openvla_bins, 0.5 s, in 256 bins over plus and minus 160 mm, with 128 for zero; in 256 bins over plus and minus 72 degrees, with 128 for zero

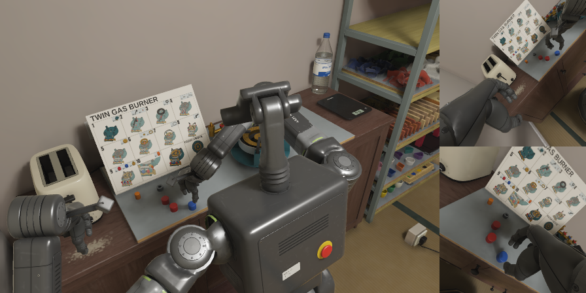R -97 162 1102, 5 81 58, -53 -47 70, 38, tips 14 21 124, 24 73 125, 7 73 125, -10 40 66, -21 39 60. L -304 211 742, 5 81 58, 29 55 -78, 34, tips 15 -23 124, 23 -71 126, 6 -71 126, -10 -40 66, -22 -39 60. Base. Camera 847, -5 -81 -59

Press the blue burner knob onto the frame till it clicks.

128 139 136 128 128 128 100 128 128 128 128 128 128 128 128 128 128 128 128 128 128 128 128 128 128 128 128 128 89 128 128 128 128 128 128 128 128 128 128 128 128 128 128 128 128 128 128
